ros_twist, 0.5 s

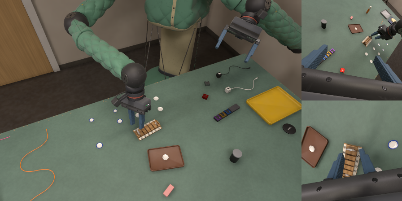R 904 190 60, 29 16 -94, -15 -97 -21, 36. L 578 442 266, 81 -14 -57, -2 -98 22, 110. Camera 1319 444 766, -59 -28 -76, -42 91 0

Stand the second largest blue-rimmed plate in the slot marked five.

right_twist: {linear: {x: 0.121, y: -0.112, z: -0.006}, angular: {x: 0.02, y: -0.79, z: 0.57}}
right_gripper: {position: 0.036}
left_twist: {linear: {x: 0.001, y: -0.001, z: 0.000}, angular: {x: 0.00, y: 0.00, z: 0.00}}
left_gripper: {position: 0.110}
